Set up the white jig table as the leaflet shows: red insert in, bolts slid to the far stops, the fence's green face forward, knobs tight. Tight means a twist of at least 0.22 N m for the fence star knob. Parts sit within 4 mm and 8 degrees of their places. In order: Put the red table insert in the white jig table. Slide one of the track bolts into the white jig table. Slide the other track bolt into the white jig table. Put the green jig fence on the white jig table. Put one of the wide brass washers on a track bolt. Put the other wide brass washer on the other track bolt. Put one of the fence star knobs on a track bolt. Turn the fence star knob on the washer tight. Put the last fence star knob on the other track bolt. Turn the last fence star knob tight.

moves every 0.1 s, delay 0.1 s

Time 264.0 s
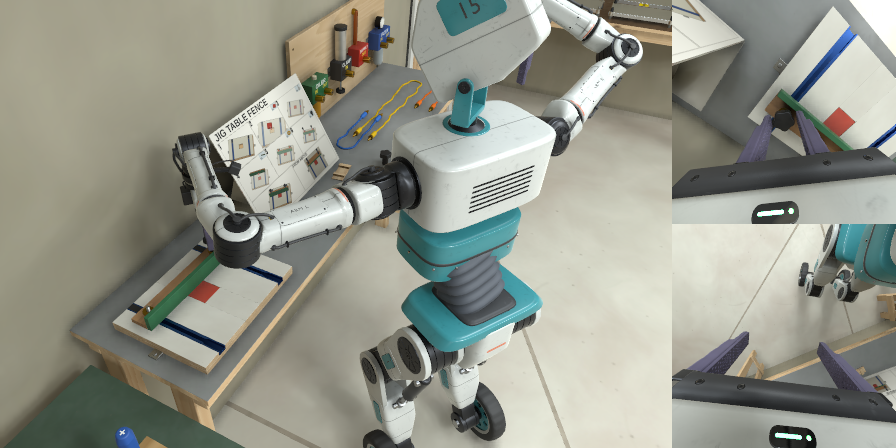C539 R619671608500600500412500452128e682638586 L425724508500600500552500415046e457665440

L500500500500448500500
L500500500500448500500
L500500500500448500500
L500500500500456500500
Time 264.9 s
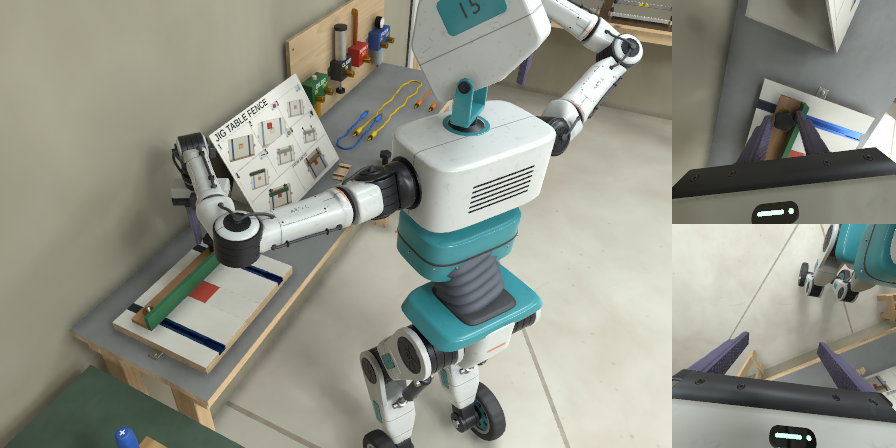C539 R619671608500600500412500452128e682638586 L425725508500600500600500499046e457664440

L500500500500500500460
L500500500500500500464
hold
L500500500
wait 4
L500500500500523500500
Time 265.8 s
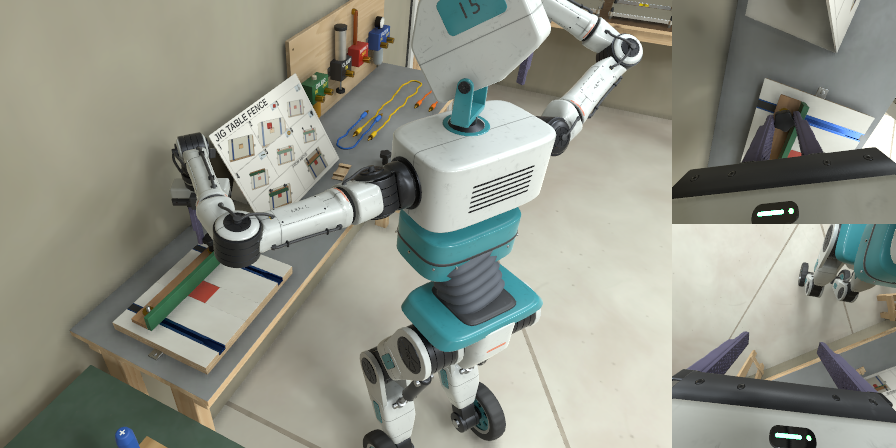C539 R619671608500600500412500452128e682638586 L425725508500600500600500500036e457664440

L500500500500545500500e498504501
L500500500500551500500
L500500500500552500500
L500500500500552500500
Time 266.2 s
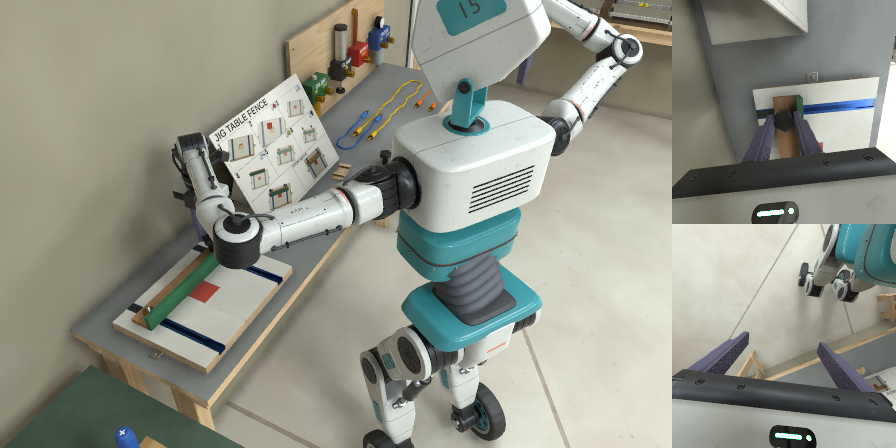C539 R619671608500600500412500452128e682638586 L425725508501600500580500440036e457665440

L500500500500552501500
L500499500500553500500
L499499500500553500500
L500500500500552500500
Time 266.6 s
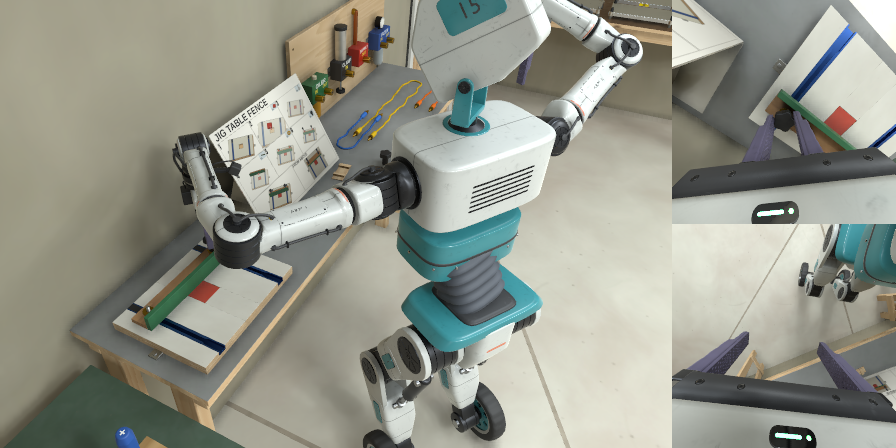C539 R619671608500600500412500452128e682638586 L425724508501600500511500401036e457665441

L500500500500552501500
L500500500500552501500
L499500500500552500500
L499499500500552500500
